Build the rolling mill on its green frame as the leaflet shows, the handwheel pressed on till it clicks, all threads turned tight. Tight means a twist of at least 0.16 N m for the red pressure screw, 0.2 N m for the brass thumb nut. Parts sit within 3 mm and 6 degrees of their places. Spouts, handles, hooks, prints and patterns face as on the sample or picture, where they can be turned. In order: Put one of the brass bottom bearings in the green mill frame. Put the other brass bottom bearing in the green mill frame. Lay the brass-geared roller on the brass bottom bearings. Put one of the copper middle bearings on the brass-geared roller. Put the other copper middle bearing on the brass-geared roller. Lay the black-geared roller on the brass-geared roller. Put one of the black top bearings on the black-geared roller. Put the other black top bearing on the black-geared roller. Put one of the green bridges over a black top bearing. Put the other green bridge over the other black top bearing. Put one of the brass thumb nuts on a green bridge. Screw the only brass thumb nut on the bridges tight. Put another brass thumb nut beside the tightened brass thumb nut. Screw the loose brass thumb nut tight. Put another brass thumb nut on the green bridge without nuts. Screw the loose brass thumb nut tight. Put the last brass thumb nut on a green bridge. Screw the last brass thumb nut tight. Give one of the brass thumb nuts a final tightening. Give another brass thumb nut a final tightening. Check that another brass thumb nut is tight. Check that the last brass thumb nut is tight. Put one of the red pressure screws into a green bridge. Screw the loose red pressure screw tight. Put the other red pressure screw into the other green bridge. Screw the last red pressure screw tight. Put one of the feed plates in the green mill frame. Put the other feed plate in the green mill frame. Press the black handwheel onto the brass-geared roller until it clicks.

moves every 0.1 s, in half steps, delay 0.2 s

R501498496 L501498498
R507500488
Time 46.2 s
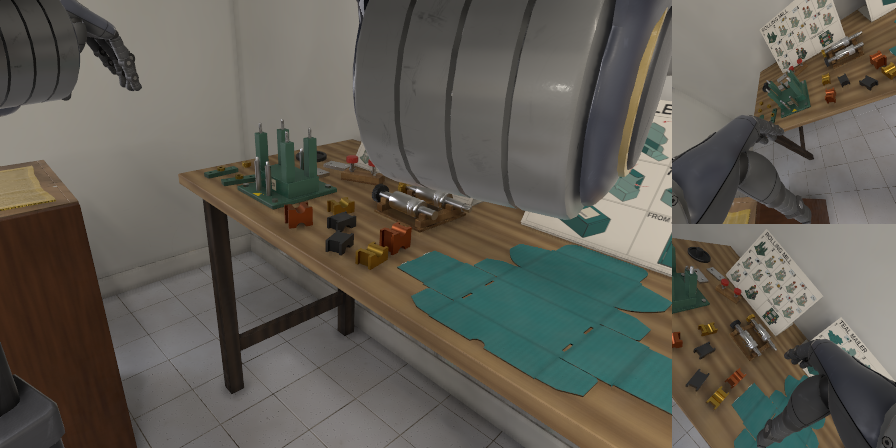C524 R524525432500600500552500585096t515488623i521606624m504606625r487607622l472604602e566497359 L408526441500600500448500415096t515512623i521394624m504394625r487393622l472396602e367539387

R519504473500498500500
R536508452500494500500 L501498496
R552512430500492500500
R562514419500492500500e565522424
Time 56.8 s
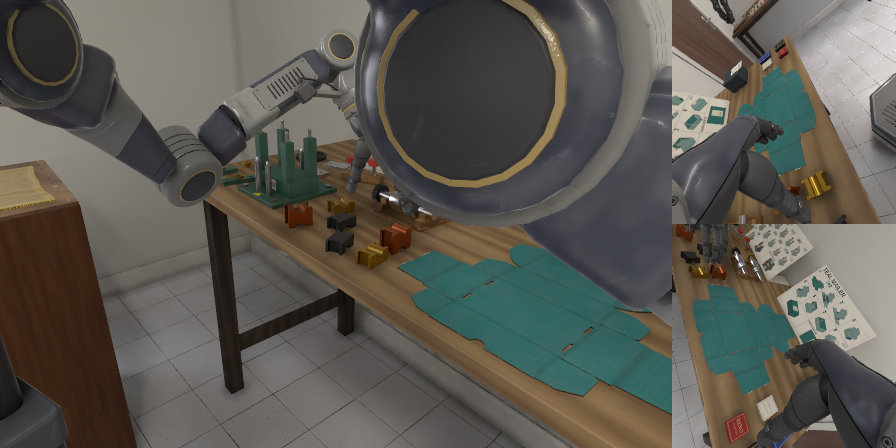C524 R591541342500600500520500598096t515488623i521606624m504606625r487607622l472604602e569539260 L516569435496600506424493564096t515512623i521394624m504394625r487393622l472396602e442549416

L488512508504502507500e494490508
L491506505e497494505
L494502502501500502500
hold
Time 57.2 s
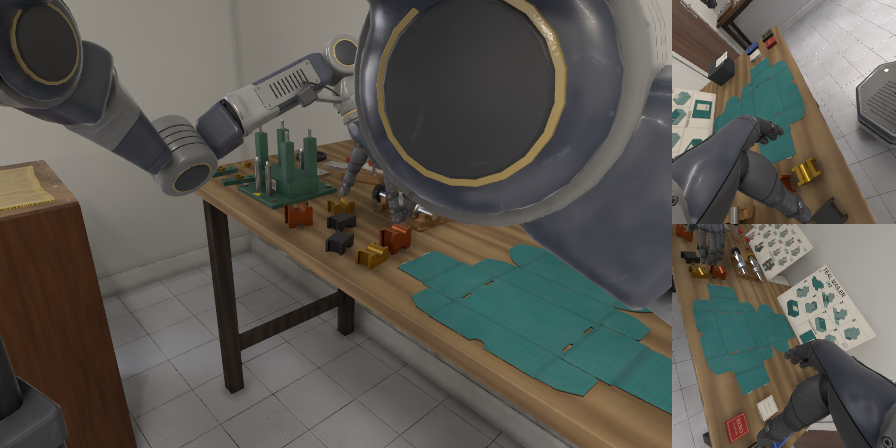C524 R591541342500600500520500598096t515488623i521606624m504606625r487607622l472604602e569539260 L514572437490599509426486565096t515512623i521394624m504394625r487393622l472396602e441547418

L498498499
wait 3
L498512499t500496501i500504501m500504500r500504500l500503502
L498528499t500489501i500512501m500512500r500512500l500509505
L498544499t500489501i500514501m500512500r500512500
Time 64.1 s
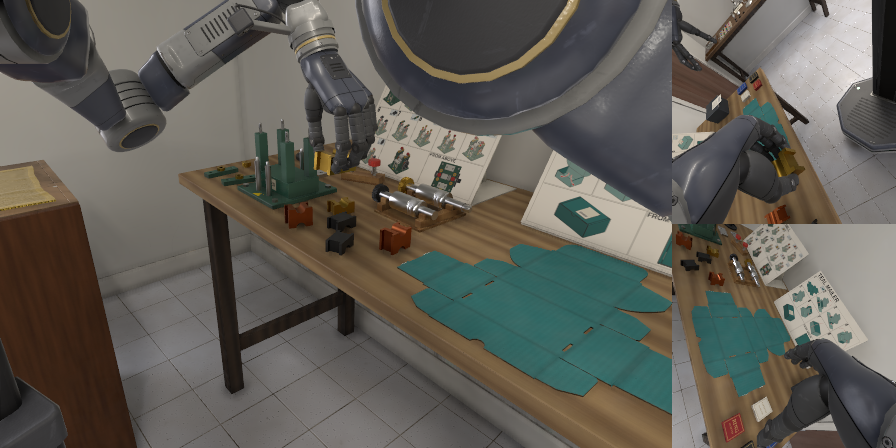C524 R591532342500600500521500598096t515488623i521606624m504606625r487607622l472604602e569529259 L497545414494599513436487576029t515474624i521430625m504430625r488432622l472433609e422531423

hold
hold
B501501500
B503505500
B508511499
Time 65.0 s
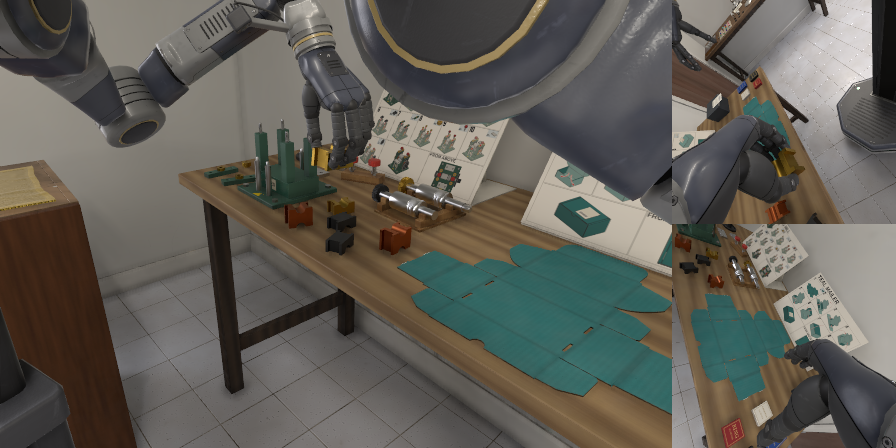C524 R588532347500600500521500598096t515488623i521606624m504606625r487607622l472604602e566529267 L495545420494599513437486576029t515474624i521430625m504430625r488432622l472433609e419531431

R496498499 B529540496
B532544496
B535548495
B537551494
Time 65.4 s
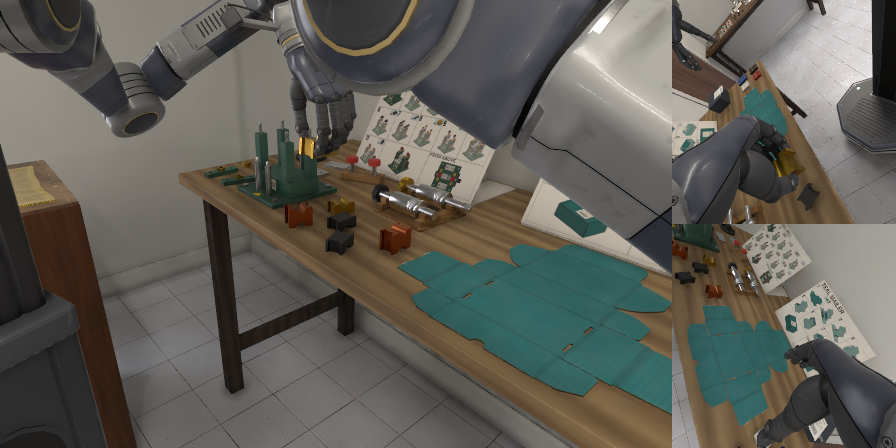C524 R581532365500600500522500598096t515488623i521606624m504606625r487607622l472604602e557529286 L489545438494599513438486577029t515474624i521430625m504430625r488432622l472433609e413531451

B539554494
B540555495
B541556495
B541557494
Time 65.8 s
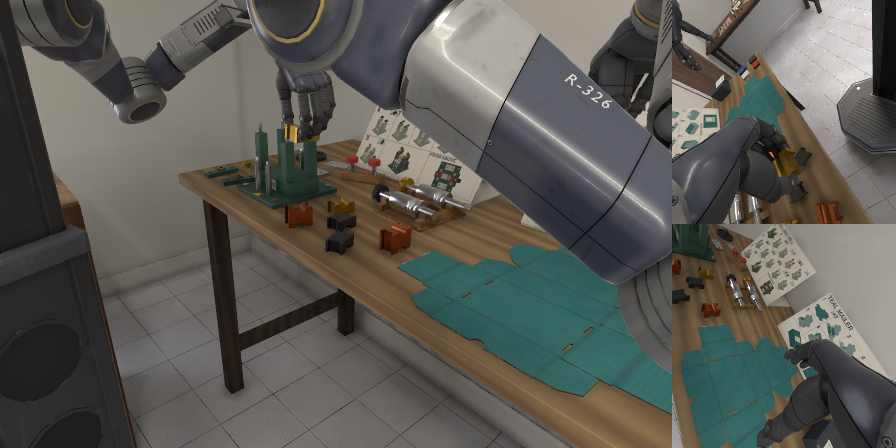C524 R571532389500600500524500597096t515488623i521606624m504606625r487607622l472604602e545529311 L480545464495599513439486578029t515474624i521430625m504430625r488432622l472433609e404531479

B541557494
B540555494
B538553495
B536551495
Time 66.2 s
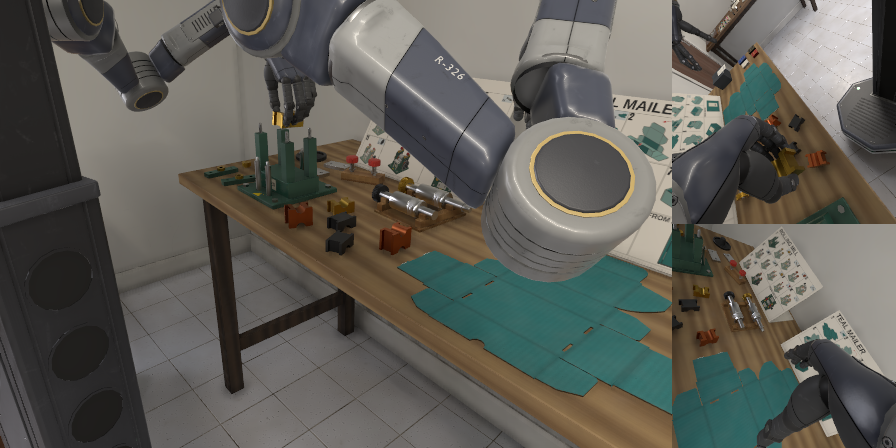C524 R561532416500600500525500597096t515488623i521606624m504606625r487607622l472604602e533529338 L471545492495599513440487579029t515474624i521430625m504430625r488432622l472433609e396531509

B535547495
B532543495
B528539496
B524534496
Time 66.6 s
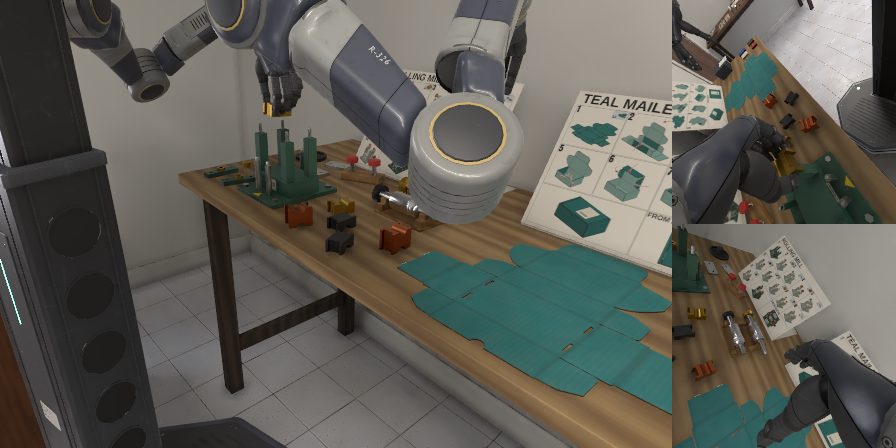C524 R552532440500600500527500596096t515488623i521606624m504606625r487607622l472604602e524529361 L463545517495599513442487580029t515474624i521430625m504430625r488432622l472433609e389531534

B521529497
B517523498
B512516499
B507510499
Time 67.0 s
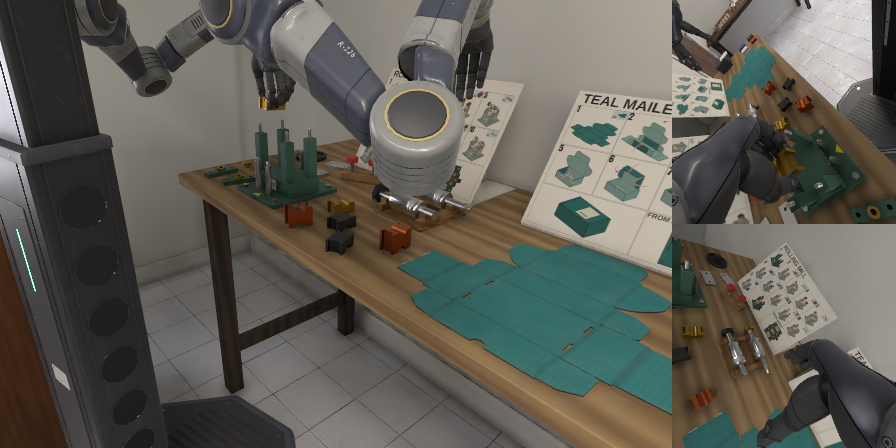C524 R546532455500600500528500596096t515488623i521606624m504606625r487607622l472604602e518529375 L458545534495599513442487581029t515474624i521430625m504430625r488432622l472433609e384531549

hold
hold
hold
hold
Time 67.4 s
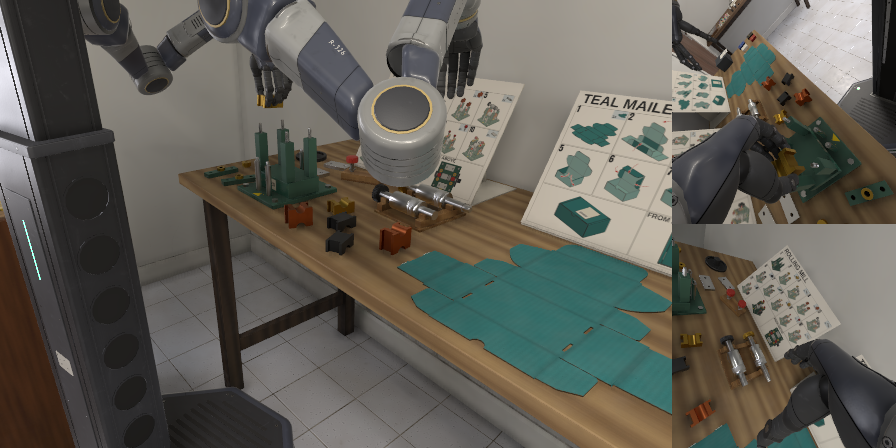C524 R545532459500600500528500596096t515488623i521606624m504606625r487607622l472604602e517529378 L457545538495599513443487581029t515474624i521430625m504430625r488432622l472433609e384531553

hold
hold
hold
hold
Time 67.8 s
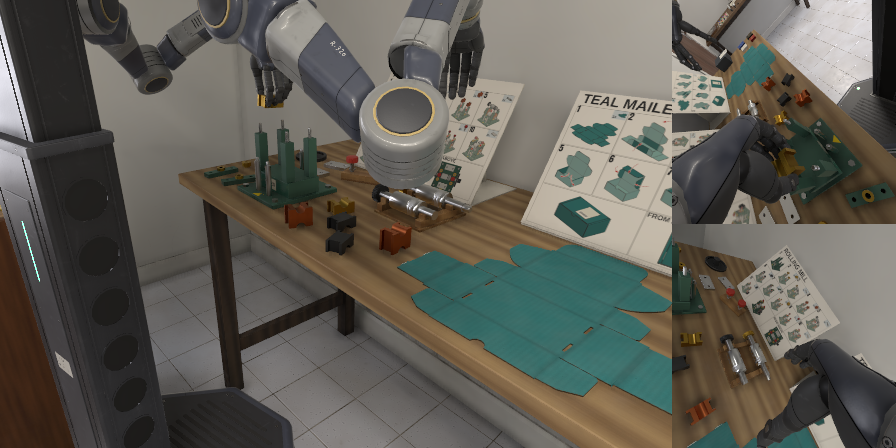C524 R545532458500600500528500596096t515488623i521606624m504606625r487607622l472604602e517529378 L458545537495599513443487581029t515474624i521430625m504430625r488432622l472433609e384531552

hold
L497510503501500496500e484498501
L495526510502500493500e468500499
L493544512504498493500e465518487
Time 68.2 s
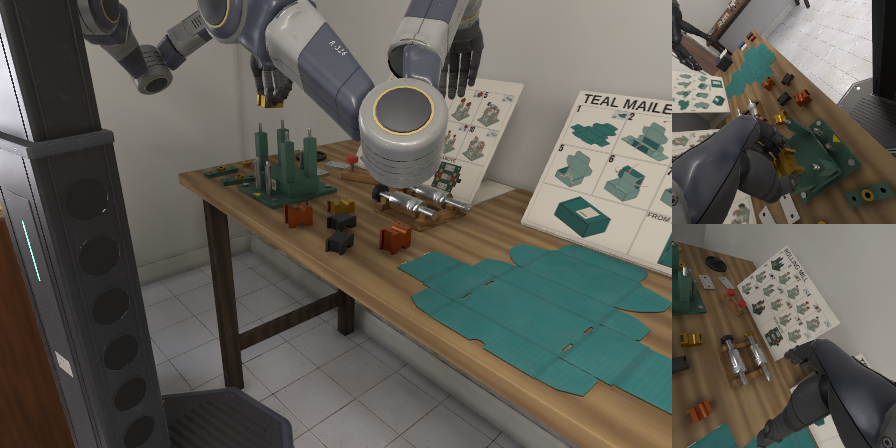C524 R545532458500600500528500596096t515488623i521606624m504606625r487607622l472604602e517529378 L458545537496599513443487581029t515474624i521430625m504430625r488432622l472433609e382531552

L493556511504498493500e470534477
L495550506502500493500e479532479
L498536501e488520487
L498518501e496508493
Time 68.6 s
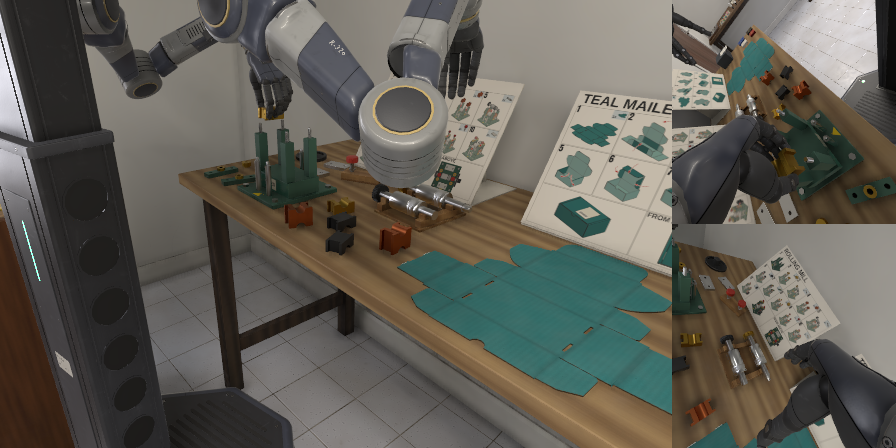C524 R545532459500600500528500596096t515488623i521606624m504606625r487607622l472604602e517529378 L457556540501599515441488580029t515474624i521430625m504430625r488432622l472433609e376537549

hold
L498496499
hold
Lt501476492m501507498r499504499
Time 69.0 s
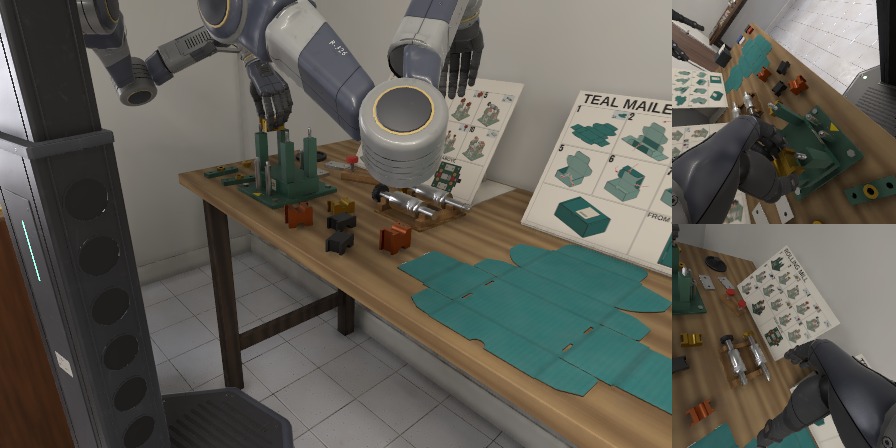C524 R545532459500600500528500596096t515488623i521606624m504606625r487607622l472604602e517529378 L457560540502599515441488580029t515474624i521430625m504430625r488432622l472433609e375538548

hold
L498498499
L498498499499500498500
L498502499499502496500
L498506499
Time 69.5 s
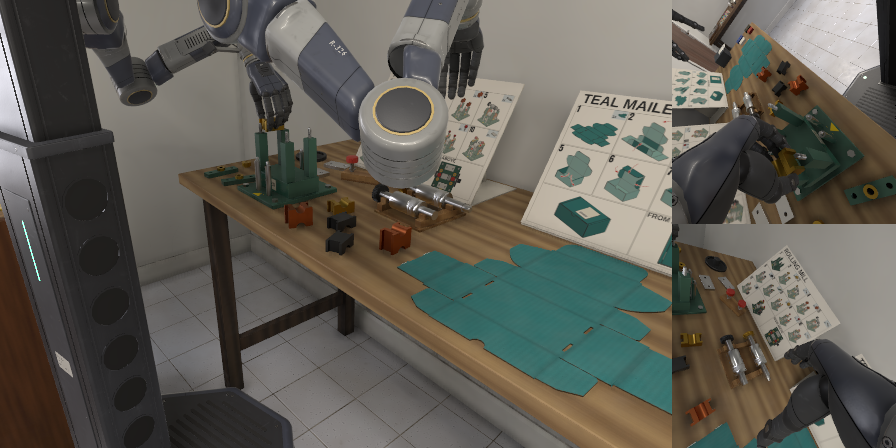C524 R545532459500600500528500596096t515488623i521606624m504606625r487607622l472604602e517529378 L457560540502599515441489580029t515474624i521430625m504430625r487432622l472433609e375538548

L498510499
L498512499
L498508499
hold
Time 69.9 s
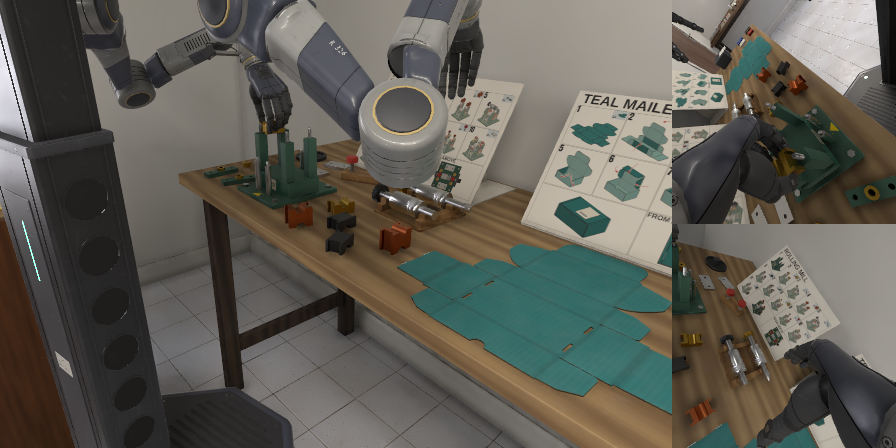C524 R545532459500600500528500596096t515488623i521606624m504606625r487607622l472604602e517529378 L457562540503599515442490581029t515474624i521430625m504430625r487432622l472433609e374540546

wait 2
L498500499501500498500
L498504501501502496500
L498516501501502496500
L498528499
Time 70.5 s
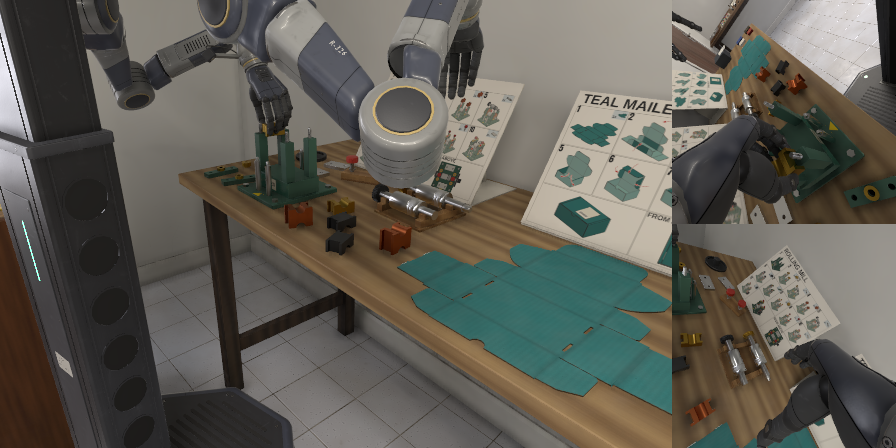C524 R545532459500600500528500596096t515488623i521606624m504606625r487607622l472604602e517529378 L457563540504599515442490581029t515474624i521430625m504430626r487432622l472433609e374540546

L498538499
L498542499
L498544499
L498544499
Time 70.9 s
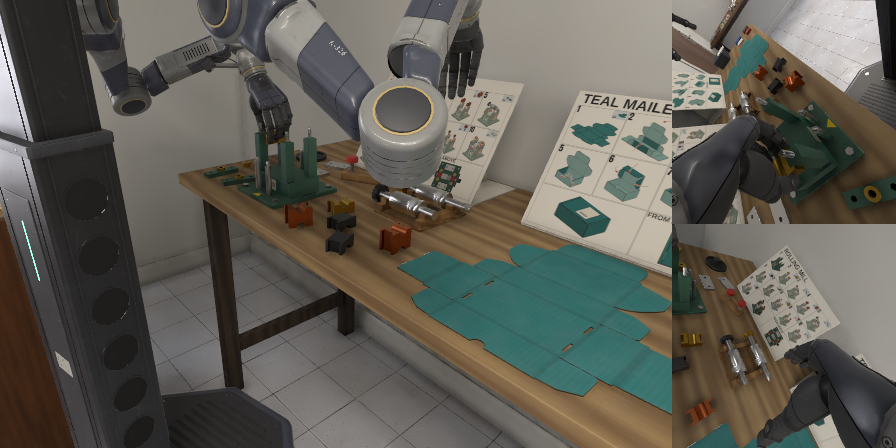C524 R545532459500600500528500596096t515488623i521606624m504606625r487607622l472604602e517529378 L457569540505599515442491581029t515474624i521430625m504430626r487432622l472433609e373544543

L498538499
L498528499e496506493
L498514499
Lt500477493i499516496r501504499
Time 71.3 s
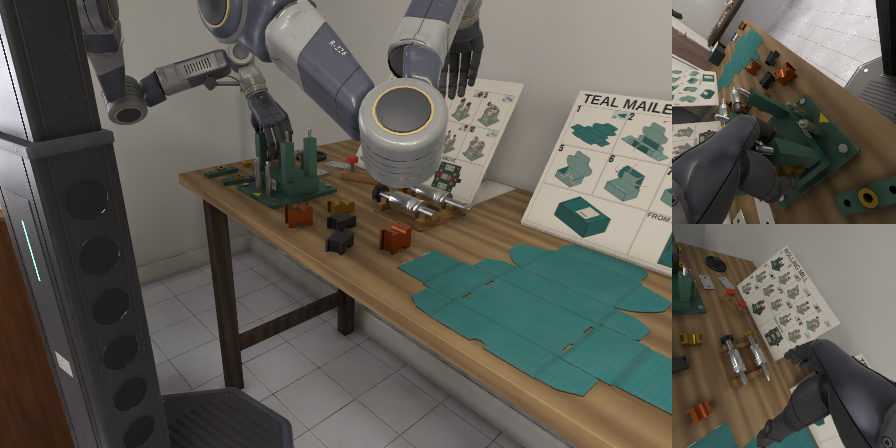C524 R545532459500600500528500596096t515488623i521606624m504606625r487607622l472604602e517529378 L457580540505599515442491581029t515474624i521430625m504430626r487432622l472433609e371548539

hold
L498500501
L498502501t499482495i500512497m500505499r501503499
Lt500494498i500504499m500502499r500501500
Lt500501500i500499500m500499500r500499500l500499500
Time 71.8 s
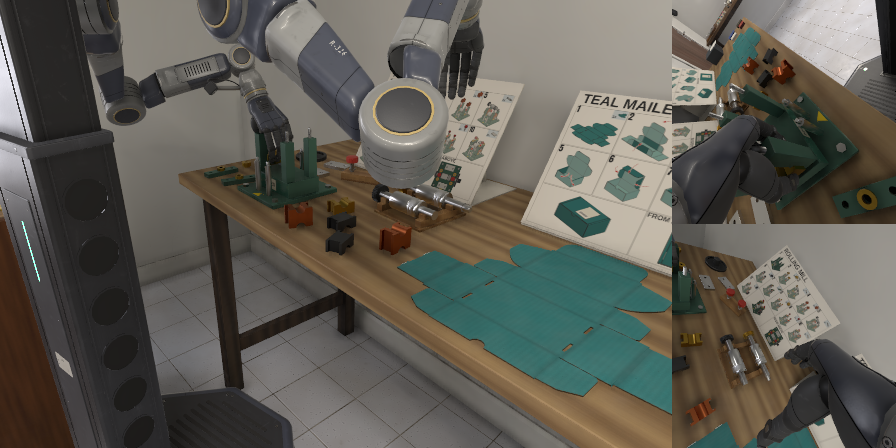C524 R545532458500600500528500596096t515488623i521606624m504606625r487607622l472604602e517529378 L457581540505599515442490581029t515474624i520430625m504430626r487432622l472433609e371548539

Lt500502500i500498500m500498500r499498500l500497500
Lt500502500i500497500m500496500r500496500l500496500
Lt500504500i500496500m500495500r500495500l500495500
Lt500507500i500496500m500495500r500493500l500490500
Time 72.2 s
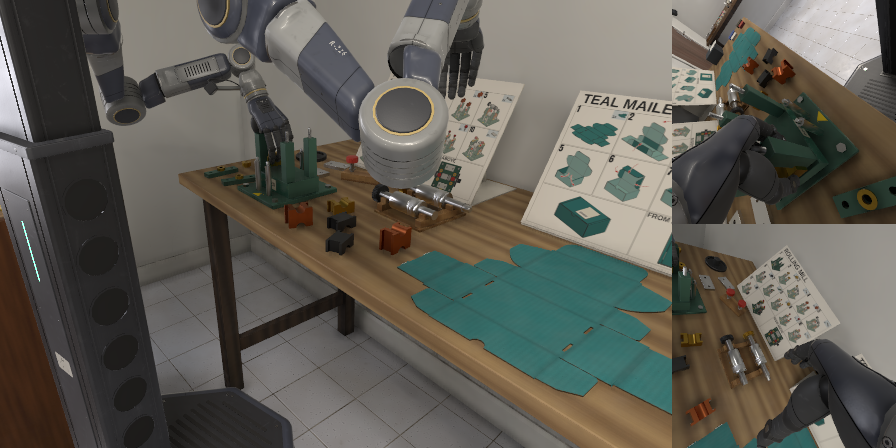C524 R545532458500600500528500596096t515488623i521606624m504606625r487607622l472604602e517529378 L457581540505599515442490581033t515476624i521428626m504429626r487430622l472432609e371548539

Lt500505500r500495500
hold
hold
L498498501
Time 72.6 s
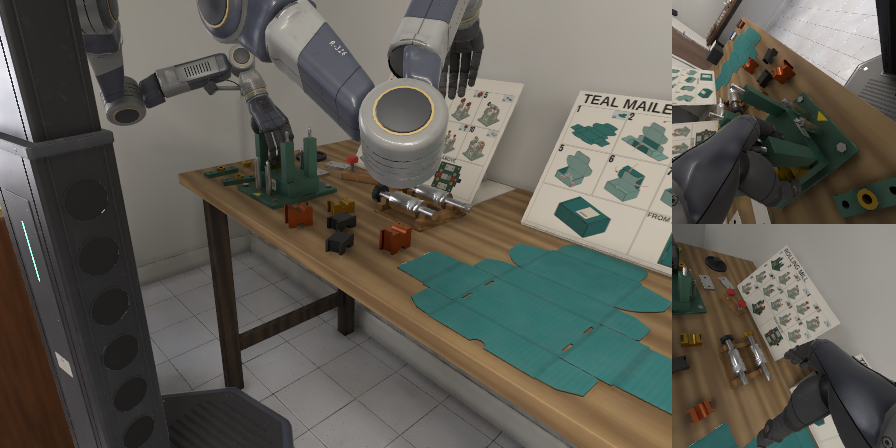C524 R545532458500600500528500596096t515488623i521606624m504606625r487607622l472604602e517529378 L457581540505599516442490581043t515482624i521424626m504423626r487423622l472422609e371548539

L498480501
L498460499
L498440499
L498426499
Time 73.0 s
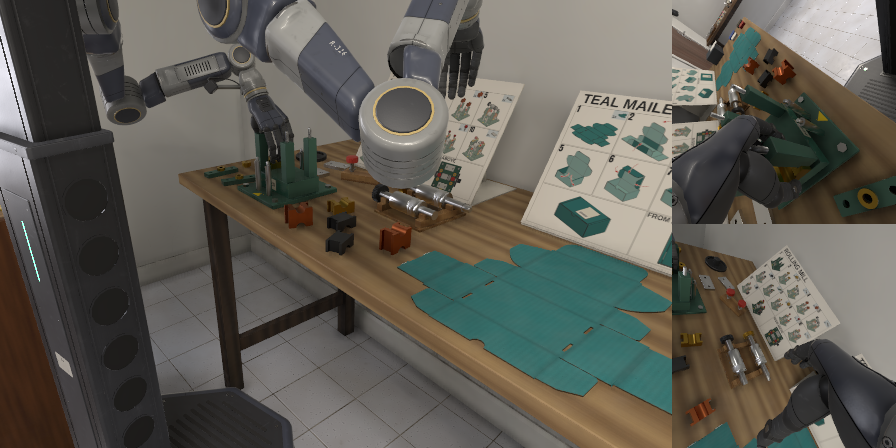C524 R545532459500600500528500596096t515488623i521606624m504606625r487607622l472604602e517529378 L457578540505599515442490581044t515483624i521424626m504423626r487423622l472421609e372546540

L498422499
L498424499e512460534
L498434499
L498450501
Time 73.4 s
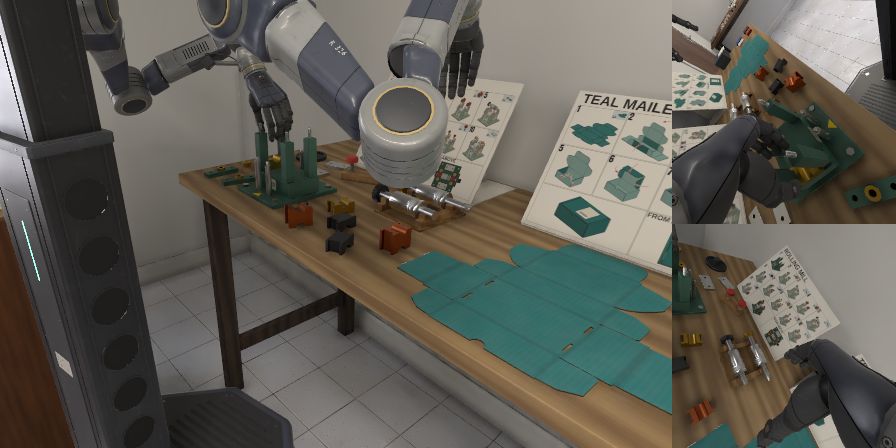C524 R545532458500600500528500596096t515488623i521606624m504606625r487607622l472604602e517529378 L457562540506599515442491581044t515483624i521424626m504423626r487423622l472421609e374539547

L498472499
hold
hold
hold
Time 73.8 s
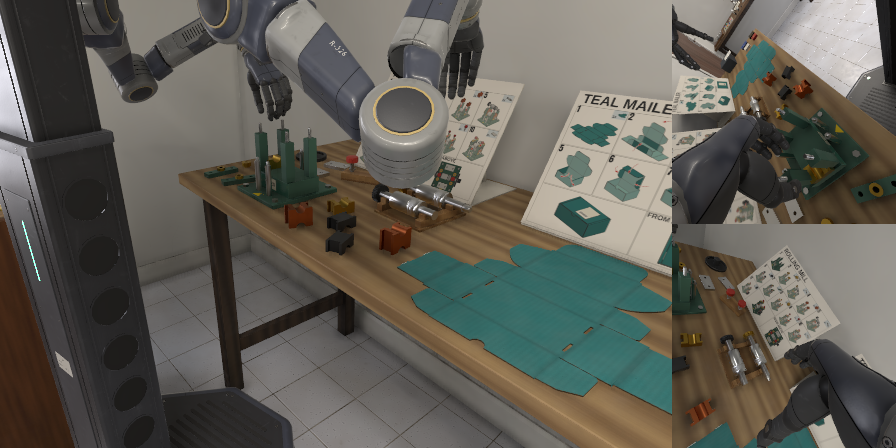C524 R545532459500600500528500596096t515488623i521606624m504606625r487607622l472604602e517529378 L457553540506599515442491581044t515483624i521424626m504423626r487423622l472421609e375536549

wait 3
L498502501
hold
hold
L498498499
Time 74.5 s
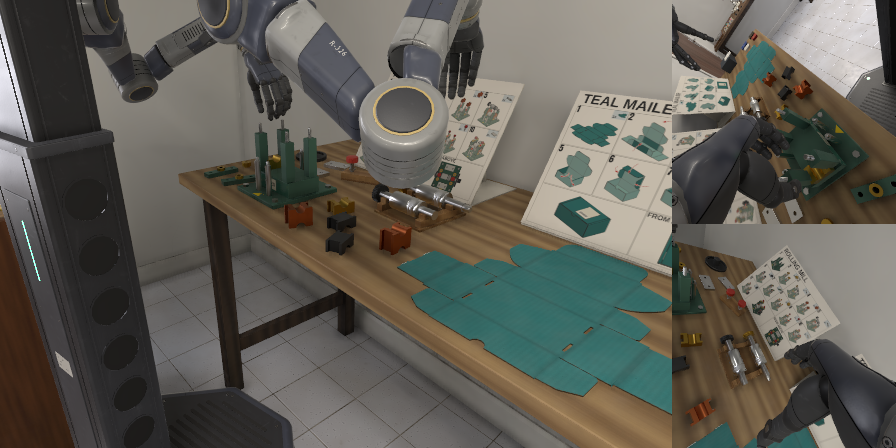C524 R545532458500600500528500596096t515488623i521606624m504606625r487607622l472604602e517529378 L457554541506599515442491581044t515483624i521424626m504423626r487423622l472421609e375536549

R496502501t500504501i500496501m500496500r500496500l500497502 L496498499500498500500
R486512508500494500500t500512501i500488501m500488500r500488500l500491505 L485496505498490501500
R472526519498488501500t500511501i500486501m500488500r500488500 L467492514498478501500
R458546533496480501500t500512500i500489500m500488500r500489500l501491504 L443488525496462501500
R444562544496474499500t500512500i500489500m500488500r500488500l501490503 L424484533494450500500
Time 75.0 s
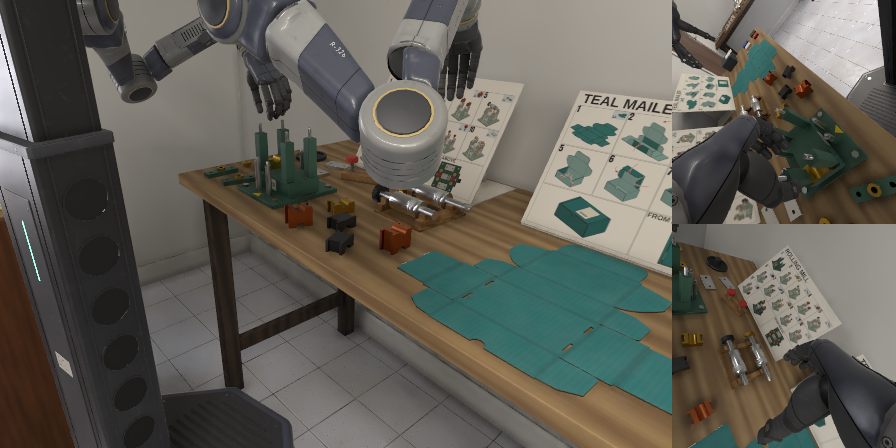C524 R544534460500600500525500597086t515496624i521596626m504598625r488598622l472598606e517531379 L455553541504599515438491578044t515483624i521424626m504423626r487423622l472421609e372537548

R437568548496470499500t500512500i500489500m500488500r500488500l500490502e495532525 L415484538494442500500e425518460
R436568550494470500500t500507500i500498500m500499500r500494500l500494501 L413482538494440500500e429514456
R435570548494470500500t502527496i500488499m500493499r500495500l500495500 L413482538494440500500
R435572548496470501500t500501500i500499500m500499500 L413482538494440500500
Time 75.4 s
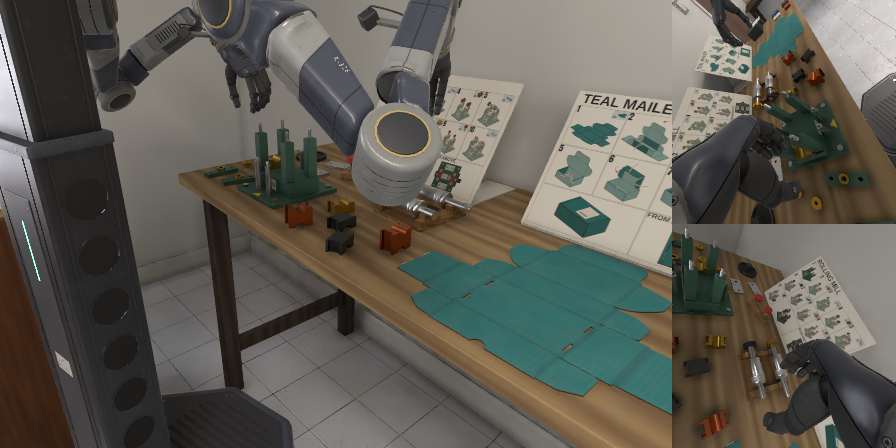C524 R532548470500600496505504600057t515510624i521582626m504583625r488583622l472586609e516538385 L439550549499599511413494549044t515483624i521424626m504423626r487423622l472421609e356541539

R438572550496470499500t501522495i500485498m500489499 L411482539495440497500
R438570550496470499500t499490501i500503500m500498500 L411482539495440497500
R438570550496468499500 L411482539495440497500e447494455
R438570550496470499500 L413482538495440497500e441484455
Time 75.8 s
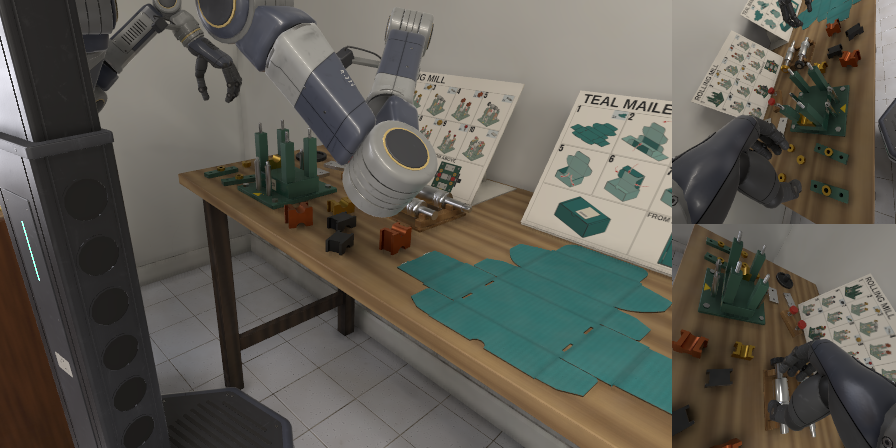C524 R518564481502600492482509598032t516528622i521572625m504577625r488580622l473582609e516545393 L419546558497600506400497505044t515483624i521424626m504423626r487423622l472421609e346545528

R437570548497470497500i500502500 L415484536497442497500e454490457
R442566544497472497500 L420484534497446497500
R454552535498478499500 L439486526497456497500
R469534522498486501500 L459490516499470498500
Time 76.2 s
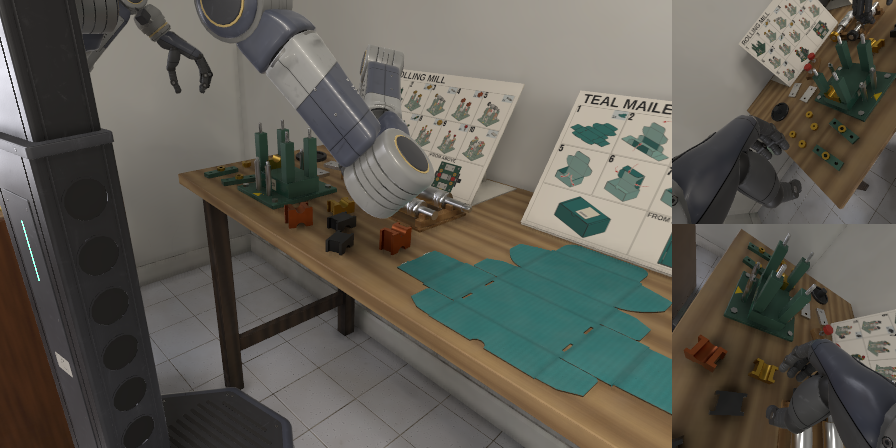C524 R505579492505599488460513591049t515515624i521579625m504579625r488580622l473582609e517549404 L401543566499600501408499460044t515483624i521424626m504423626r487423622l472421609e336543519

R486516510500492500500 L479496506500486500500
R496504501
hold
hold
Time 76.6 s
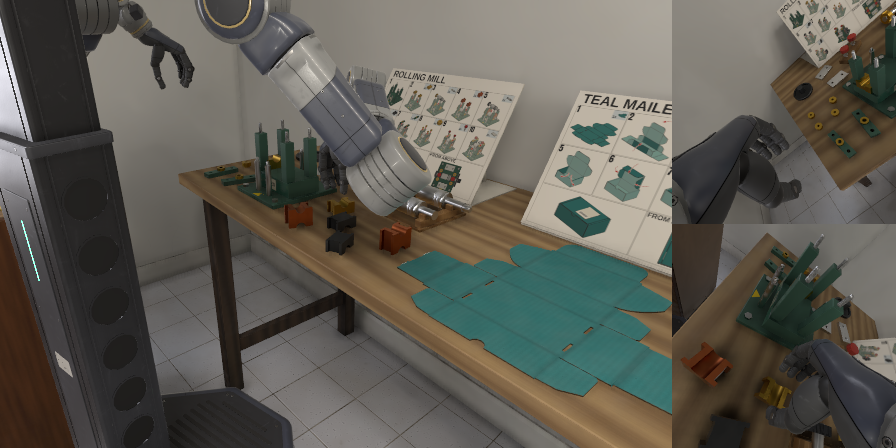C524 R499586497507599488451514586050t515515624i521579625m504579625r488580622l473582609e518550408 L393541570500600499417500444044t515483624i521424626m504423626r487423622l472421609e335544517

hold
hold
L501498498
hold
L501498498
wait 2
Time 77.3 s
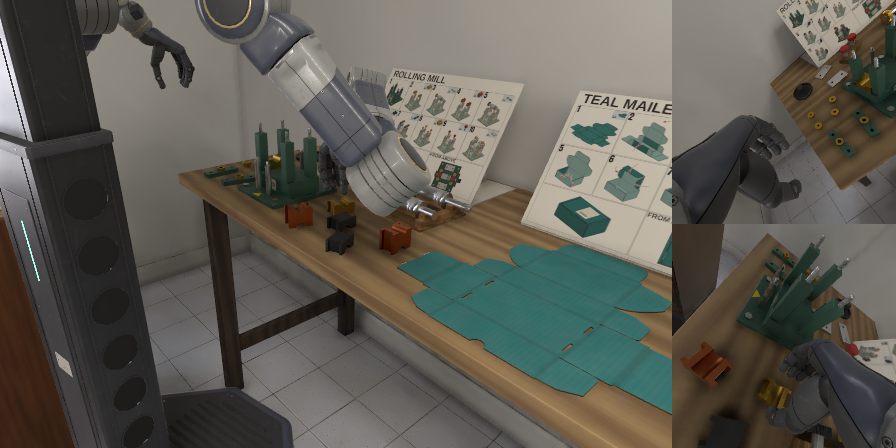C524 R499586497507599488452514586050t515515624i521579625m504579625r488580622l473582609e518550407 L393541570500600500417500444044t515483624i521424626m504423626r487423622l472421609e335544517

R499512498
R499526498e494502493
R499534498e491504492
R499536498
R500534500
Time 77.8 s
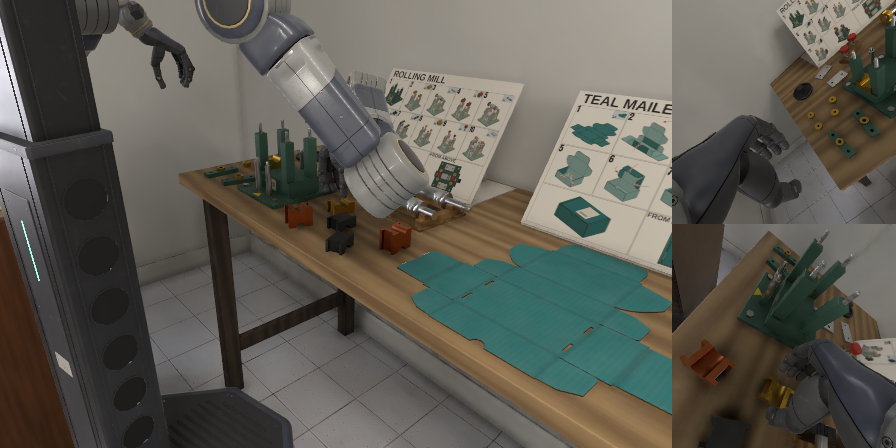C524 R499590497507599488452514586050t515515624i521579625m504579625r488580622l473582609e516551406 L393541570500600500417500444044t515483624i521424626m504423626r487423622l472421609e335543517

R499530498
R499516498
R501504498
hold
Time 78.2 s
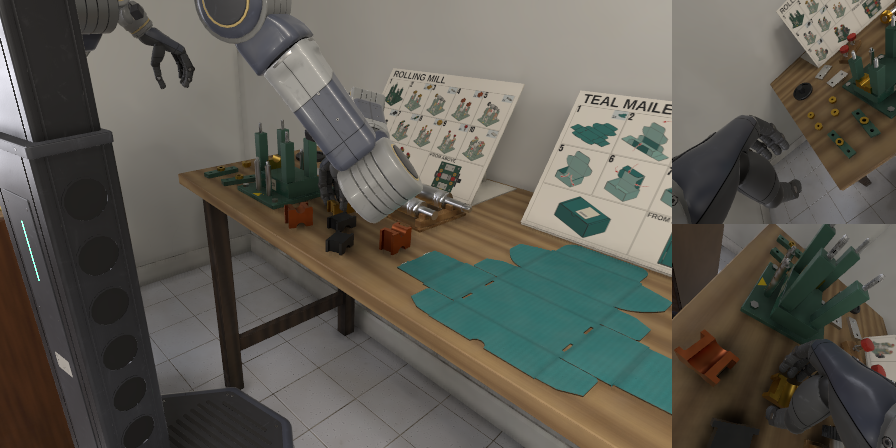C524 R499597497506599488451514586050t515515624i521579625m504579625r488580622l473582609e514552406 L393541570500600500417500444044t515483624i521424626m504423626r487423622l472421609e335544517

hold
Rt500505500i500496500m500496500r500496500l500496500
Ri500495500r500495500
Rt500505500i500495500m500496500r500495500l500496500
Rt500504500i500495500m500496500r500495500l500496500
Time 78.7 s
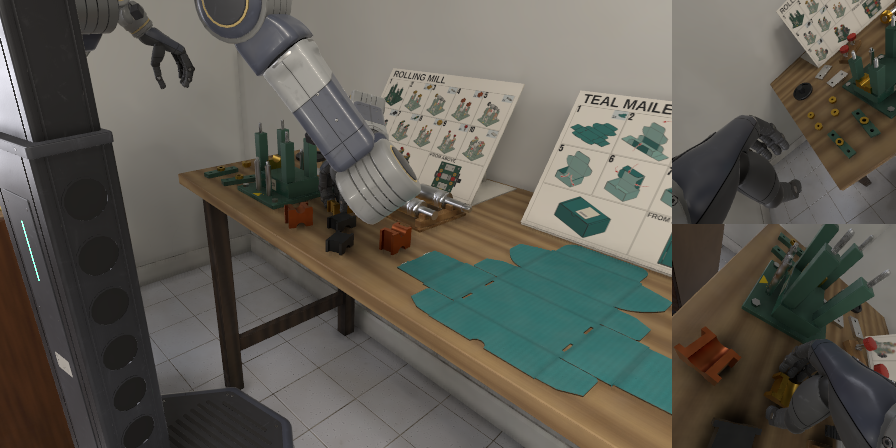C524 R499597497507599488452514586045t515517624i521577625m504577625r488578622l473579609e514552405 L393541570500600500417500444044t515483624i521424626m504423626r487423622l472421609e335544517

Rt500504500i500495500m500496500r500495500l500496500
Rt500504500i500495500m500496500r500495500l500496500
Rt500504500i500495500m500496500r500495500l500495500
Rt500504500i500501500m500496500r500495500l500495500
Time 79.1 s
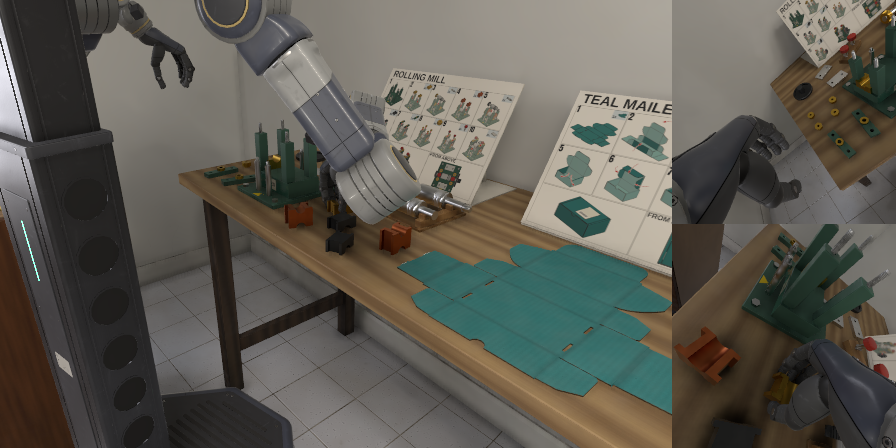C524 R499597497507599488452514586035t515522624i521571625m504572625r488571622l473574609e514552405 L393541570500600500417500444044t515483624i521424626m504423626r487423622l472421609e335544517

Rt500499500i500501500m500496500r500497500l500495500
Rt501509498i500494499m500499500l500496500
Rt501520495i500489498m500497499r500497499
Rt502527492i499486497m500495498r500496499
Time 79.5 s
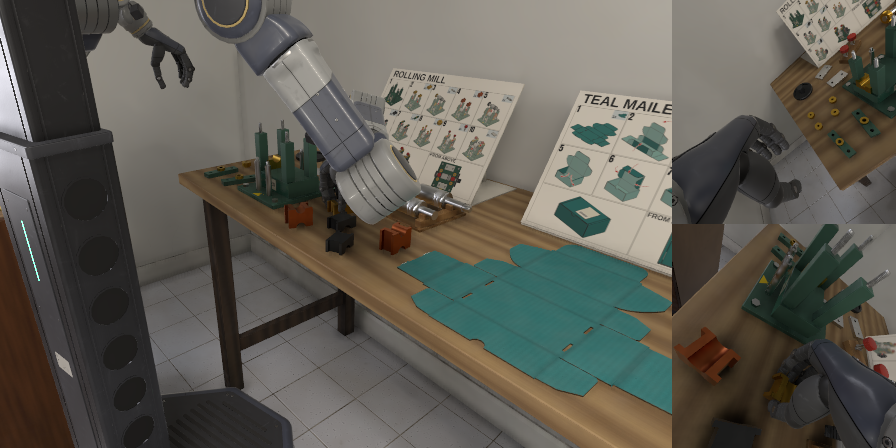C524 R499597497507599488452514586033t515522625i521571626m504569625r487568622l472569609e514552406 L393541570500600500417500444044t515483624i521424626m504423626r487423622l472421609e335544517

R499496498i499487496
R498482499t501526492i499485496m500493498l500498500
R498460501r501496499
R496432501i500484495 L499498496
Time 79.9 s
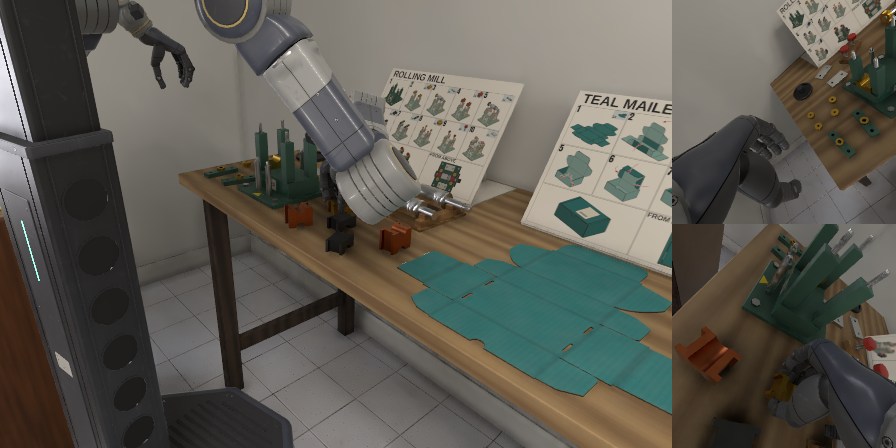C524 R499597497507599488452514586029t516525624i521569626m504569625r487567622l472567609e514552405 L393541570500600500417500444044t515483624i521424626m504423626r487423622l472421609e335544517

R493410504
R481404514501496498500
R468408524501492498500e549464560
R457414531502488499500e548458578
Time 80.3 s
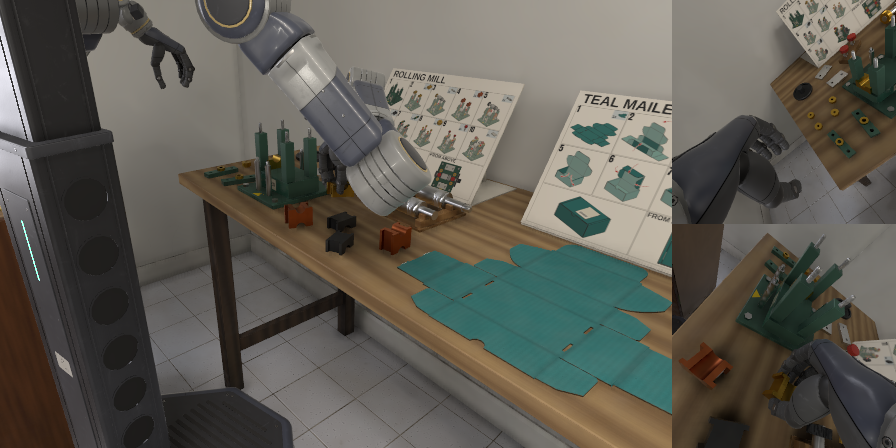C524 R498581498507599488451514586029t516525624i521569625m504568625r488567622l472565609e521548411 L393541570500600500417500444044t515483624i521424626m504423626r487423622l472421609e335544517

R453416537500486500500e541456588
R451418540501486498500e534452594
R451420540501488498500e526448595
R451420538502488499500e517446593
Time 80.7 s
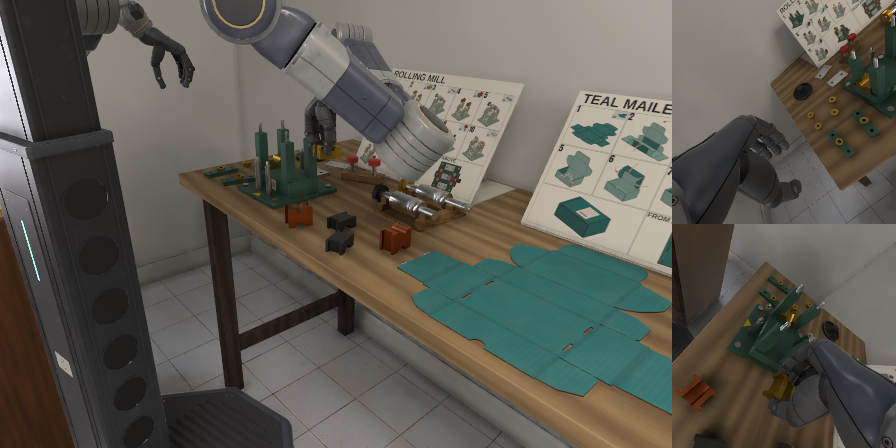C524 R490564504509599489445514582029t516525624i521569625m504568625r488567622l472565609e529541425 L393541570500600500417500444044t515483624i521424626m504423626r487423622l472421609e335544517

R453424537502486499500e507446588
R456460534502488499500e497464568
R462500528502490499500t500525492i500485496r500496499
R479538514
